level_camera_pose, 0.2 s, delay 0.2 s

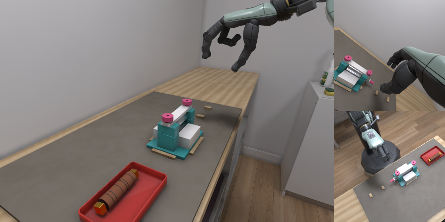R 157 81 552, -25 94 22, -84 -33 44, 70, tips 20 12 149, 31 101 150, 8 101 149, -13 49 80. Camera 334, 1 41 91, 100 -2 0
R539520388475594522416467544070t500500500i500500500m500500500r500500500

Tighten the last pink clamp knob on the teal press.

done
